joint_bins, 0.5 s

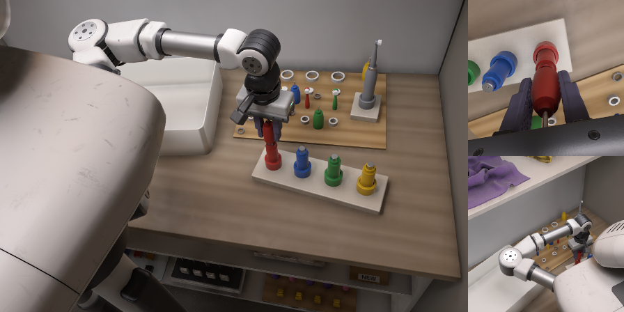R joints -44 96 83 132 81 91 91, 563 -138 144, 0 0 -100, 0 100 0, 28. Torso joints 630. Base. Camera 52 -391 800, 51 36 -78, 40 -90 -16

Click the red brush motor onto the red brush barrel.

128 123 141 130 140 122 127 0 128 128 128 128
